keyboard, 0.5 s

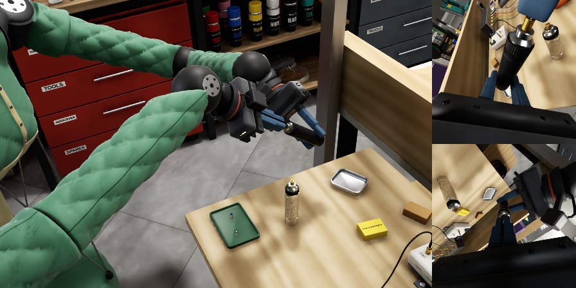R 74 569 775, 70 64 32, -8 -38 92, 3. L 156 643 813, 59 47 -66, -66 75 -6, 27. Camera 778, -5 62 78, 100 9 0

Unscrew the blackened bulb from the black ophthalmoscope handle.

R> a1 r2 k36 q33 l16 x1 L> x27
